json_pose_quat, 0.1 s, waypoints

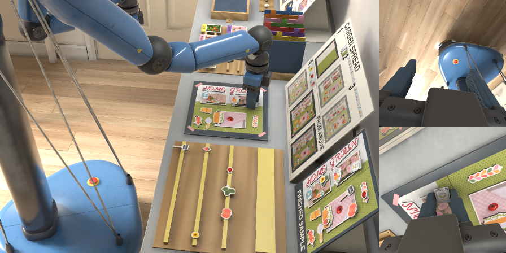R 620 -97 19, 0 0 -100, -58 -82 0, 28. L 301 290 36, 0 0 -100, 0 -100 0, 94. Base. Camera 168 -1175 953, 17 72 -67, 97 -23 0
{"right": {"position": [0.620, -0.097, 0.019], "rotation": [0.001, -0.953, 0.303, -0.002], "gripper": 0.028}, "left": {"position": [0.301, 0.290, 0.036], "rotation": [0.000, 1.000, 0.000, 0.000], "gripper": 0.094}, "base": [0.000, 0.000, 0.000]}

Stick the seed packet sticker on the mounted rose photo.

{"right": {"position": [0.620, -0.097, 0.023], "rotation": [0.002, -0.953, 0.303, -0.002]}, "left": {"position": [0.300, 0.290, 0.036]}}
